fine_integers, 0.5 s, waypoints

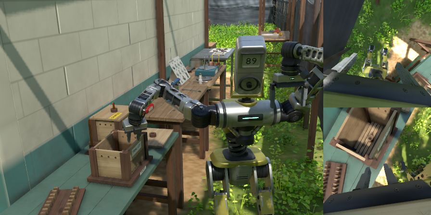R 4 -553 267, -42 -14 -90, -33 94 0, 38. L 334 72 510, 0 0 -100, 0 -100 0, 110. Base. Camera 1529 -461 906, -95 3 -30, 5 100 -5
426,-55289,26739,4514,-26518,1006,3763,33385,7225,51031,31404,15,10,11000,0,0,0

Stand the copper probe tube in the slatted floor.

344,-55305,26742,4524,-26512,997,3763,33406,7133,51028,31406,17,8,11000,-62,4,-2591
